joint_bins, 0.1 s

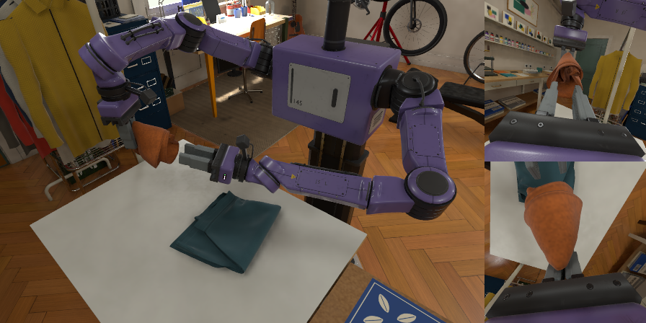R joints 123 25 58 56 -18 -115 121, 622 -230 1169, 0 0 -100, 86 51 0, 9. L joints 68 31 97 103 -73 19 132, 552 -112 1141, 49 -85 21, -86 -50 -1, 30. Torso joints 791. Base. Camera 904 400 1567, -58 -54 -60, -65 76 -5

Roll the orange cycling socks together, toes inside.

128 128 128 128 128 128 128 20 128 124 128 124 127 128 128 82 128 128 128 128
